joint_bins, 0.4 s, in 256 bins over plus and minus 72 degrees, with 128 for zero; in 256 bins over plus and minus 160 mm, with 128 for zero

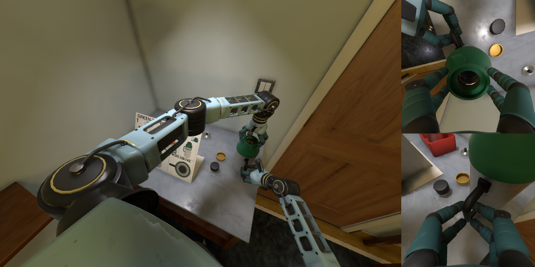R joints 29 6 -47 73 -132 47 -123, 527 100 112, 31 67 -67, 91 -42 0, 5, tips 19 -11 131, 19 11 132, -19 11 131, -19 -11 131. L joints 82 16 -86 47 -97 86 123, 615 148 234, 0 0 -100, -2 100 0, 67, tips 18 41 131, 19 -42 131, -19 -42 131, -19 42 131. Torso joints 828. Base. Head 40 45. Camera 117 53 731, 54 45 -71, 64 -76 0

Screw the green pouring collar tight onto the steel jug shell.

128 128 128 128 128 128 128 12 128 128 128 128 128 128 128 128 128 128 128 128 128 128 128 128 129 128 105 99 128 119 126 128 143 125 128 143 125 128 113 125 128 128 128 128 128 128
